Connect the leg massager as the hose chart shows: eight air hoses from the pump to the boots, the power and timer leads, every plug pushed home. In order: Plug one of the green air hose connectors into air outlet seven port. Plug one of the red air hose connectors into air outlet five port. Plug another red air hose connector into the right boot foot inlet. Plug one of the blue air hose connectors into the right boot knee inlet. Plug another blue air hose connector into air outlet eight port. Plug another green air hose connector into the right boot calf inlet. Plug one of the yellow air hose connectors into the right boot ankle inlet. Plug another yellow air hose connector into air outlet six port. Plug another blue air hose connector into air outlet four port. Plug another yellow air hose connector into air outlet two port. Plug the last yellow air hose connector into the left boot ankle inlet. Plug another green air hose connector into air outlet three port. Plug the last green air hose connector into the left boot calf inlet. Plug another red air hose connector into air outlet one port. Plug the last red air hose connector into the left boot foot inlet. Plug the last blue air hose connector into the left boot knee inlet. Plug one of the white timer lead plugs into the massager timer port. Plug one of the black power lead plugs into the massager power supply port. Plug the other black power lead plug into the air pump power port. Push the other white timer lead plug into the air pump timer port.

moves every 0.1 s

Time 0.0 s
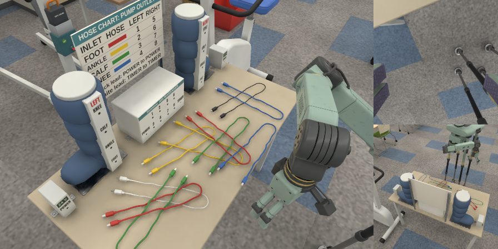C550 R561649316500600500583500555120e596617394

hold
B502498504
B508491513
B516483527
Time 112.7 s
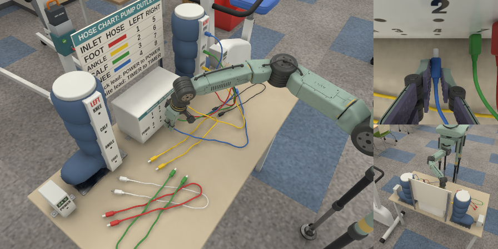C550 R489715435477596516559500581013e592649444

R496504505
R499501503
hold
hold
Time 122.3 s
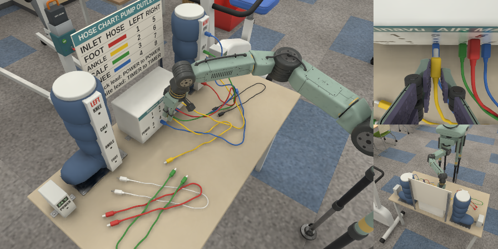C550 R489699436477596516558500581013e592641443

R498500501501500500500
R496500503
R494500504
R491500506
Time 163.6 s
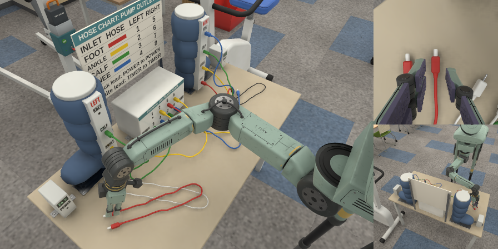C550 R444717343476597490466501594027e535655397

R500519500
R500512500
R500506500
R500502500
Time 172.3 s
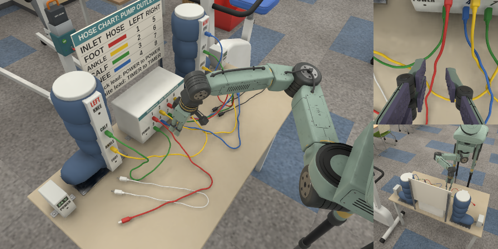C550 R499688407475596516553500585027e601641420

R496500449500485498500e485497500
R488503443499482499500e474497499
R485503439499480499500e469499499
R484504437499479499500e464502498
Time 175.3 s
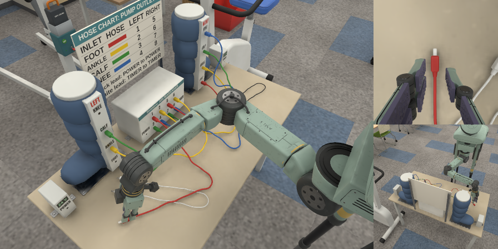C550 R458716338477597491462500592027e541654402

R500525500e500510499
R500519500e500508500
R500512500
R500506500
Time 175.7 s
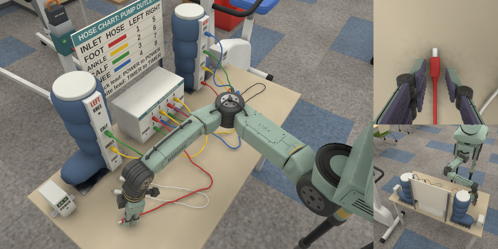C550 R458723338476597490462500592027e541658402

R500502500
hold
R500500500
hold
R500500500500500500479
hold
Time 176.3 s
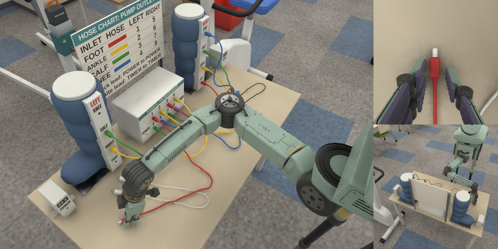C550 R458723338476597490462500592027e541658402

R500500500
hold
hold
hold
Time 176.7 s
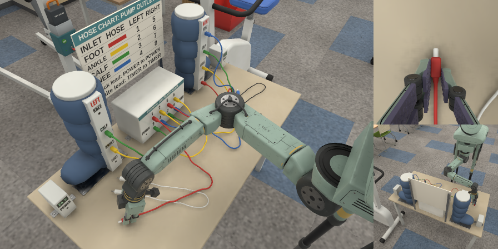C550 R458724338476597490462500592013e541658402

hold
hold
R500499500
R500497500
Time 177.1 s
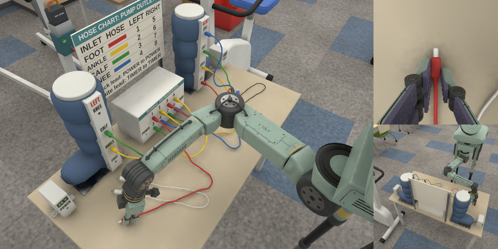C550 R458723338476597490462500592013e541658402

R500491500
R500478500
R500466501501501500500
R501456503503505501500e499471498
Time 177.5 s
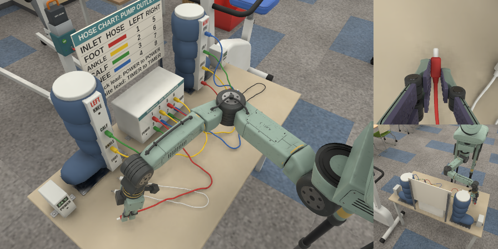C550 R458715338476597491462499593013e541654402

R501454505506511502500e499463496
R502463508512519503500
R503479512517526504500
R502498515522532502500
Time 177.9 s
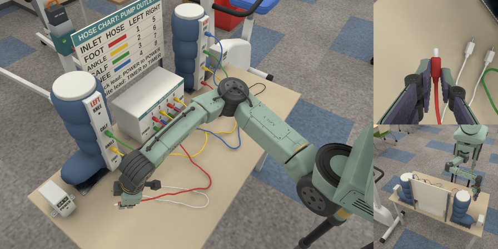C550 R459700342472595513487483598013e539639398

R501511517524536500500
R497517520524536497500e461495454
R492518523523534495500e461506451
R484516526519528494500e466508452
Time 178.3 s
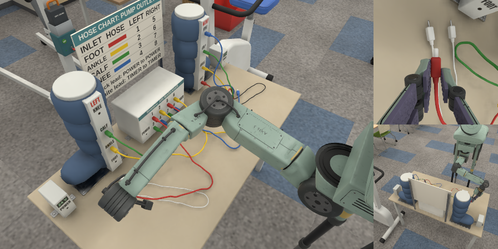C550 R458705350493584553533452581013e524637381

R475514530514522494500e473508456
R469509533508513496500e482508468
R470506533504506499500
R481507535
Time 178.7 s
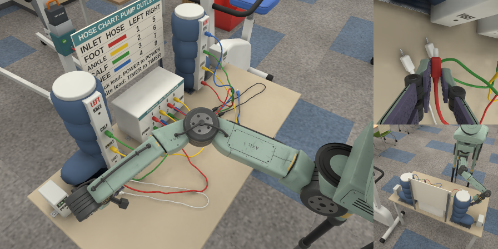C550 R446709363512576564546439564013e515641367

R493509537501500500500
R505510535
R511509528
R510507518e509496515
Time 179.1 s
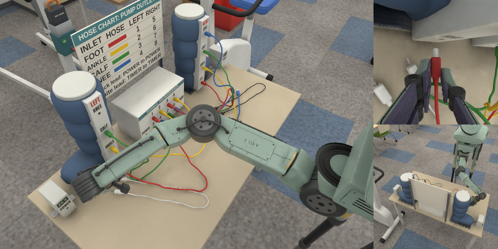C550 R447713377512575565546438564013e518642374

R505504509
R502501503
R501500501
hold
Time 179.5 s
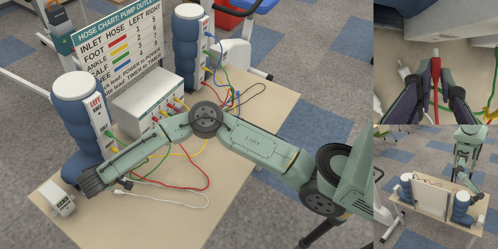C550 R448714379512575565546438564013e519641376

R500500500
hold
hold
R498500500
R496500502500500501500
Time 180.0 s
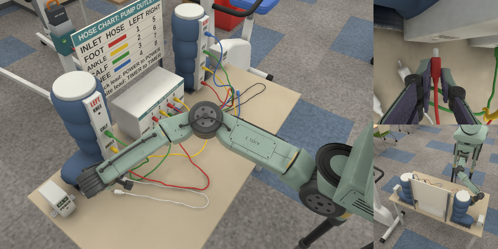C550 R448714379512575565546438564013e519642375

R494500503
R492500505
R490500507
R490501507
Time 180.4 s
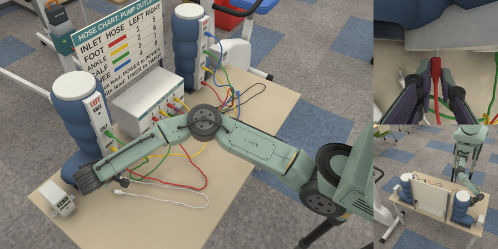C550 R445714381512576564546438564013e518643374

R490500507
R491500506
R492500506
hold
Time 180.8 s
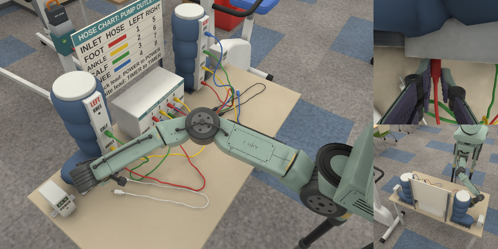C550 R443714382513576564546438564013e517645372

hold
R497501503
R498501502
R499501501
R500500500
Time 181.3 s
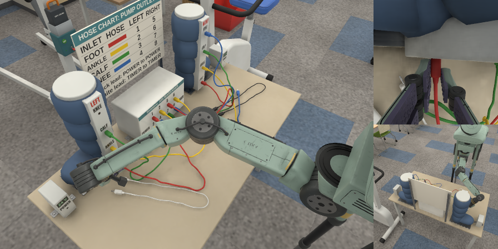C550 R443714382512576564546438564013e517644373

R501500500
hold
hold
R500500500500500500514
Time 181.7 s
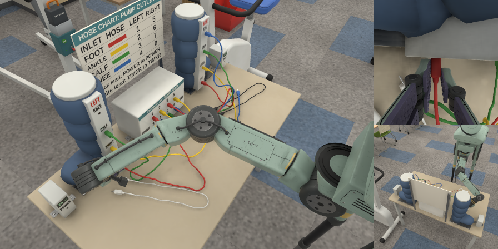C550 R443714382511576565546439564013e518644374

hold
hold
hold
hold
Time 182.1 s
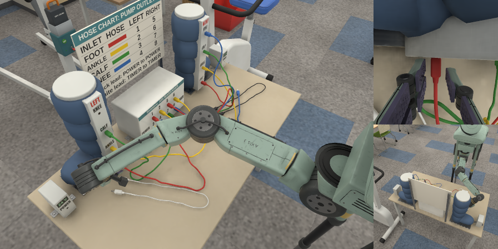C550 R443714382511576565546439564027e518644374

hold
R501500499
R502499497
R505497493
R512493485e503490503
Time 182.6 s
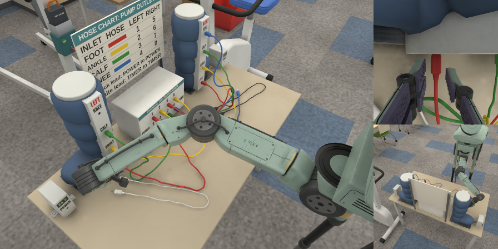C550 R444713381511576565546439564027e518643374

R520488475e505484504
R528483464e506481504
R534480457e506481503
R537479453e505481500
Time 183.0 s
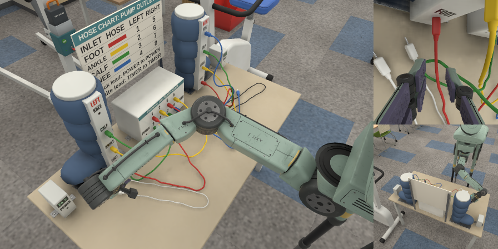C550 R455707367510576565546439564027e521636376

R539479453e503484497
R538479459499502499500e504485498
R538481471498503500500e507485503
R539484491497505501500
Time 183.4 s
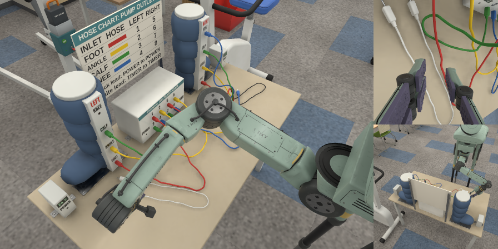C550 R471698350511576564548440564027e523628376

R538488514496507501500
R538492534495510502500e535488539
R538494546495511503500e545488545
R538494552494511503500e552490545
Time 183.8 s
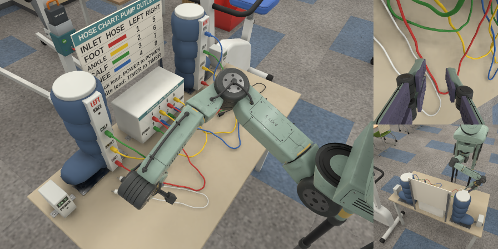C550 R487694362514580558557446561027e537623391

R537495553494511503500e557492542
R537495552495511504500e559493536
R538495553495511504500e564495533
R538495553495511504500e565497527
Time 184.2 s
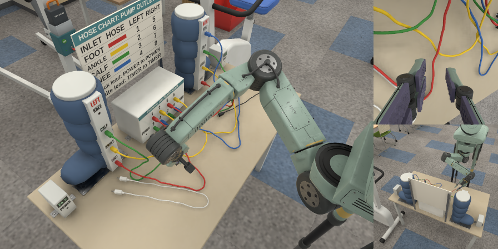C550 R503692384517586548570455556027e563620407

R537495553495510504500e566499521
R538495554496510505500e568500516
R537495552496510505500e564502510
R538495552496511505500e563504505
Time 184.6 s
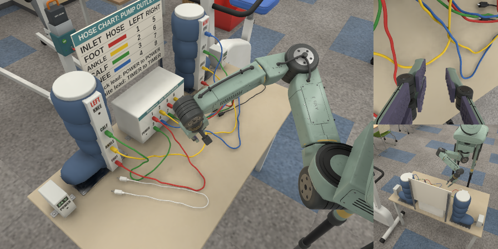C550 R519690406517590539580464548027e592620414

R538495553496511505500e561506501
R538495552497510505500e556506497
R538495553497510506500e552507494
R538496553497510506500e548510493
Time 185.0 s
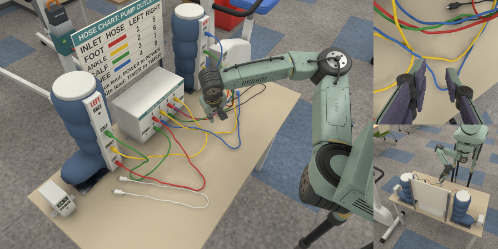C550 R535688428515594531589474536027e616623413

R538495552498510506500e541511492
R537495552498510506500e535510491
R537495551498510506500e531510491
R538496551498510506500e526510492
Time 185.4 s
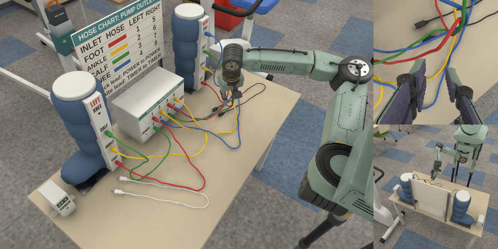C550 R551686450510596525596483524027e632628410

R539495553499510506500e521511494
R538495552499510506500e515510496
R536497550499510506500e510510498
R535499550499509506500e506509499
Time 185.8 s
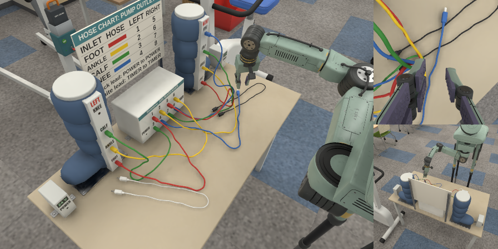C550 R568684472505598521599493509027e639632408

R529505545500508505500
R519516538500506504500
R507528530501504503500
R495538521501502501500e490521509
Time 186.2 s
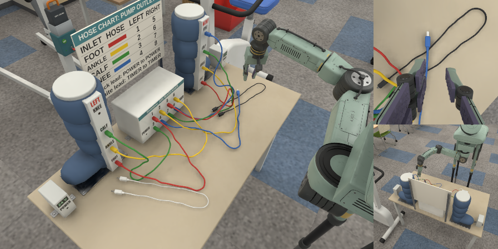C550 R577690489500598520600500500027e638639410

R488543514501501500500e488520509
R486539509e488517508
R488530506
R492519503
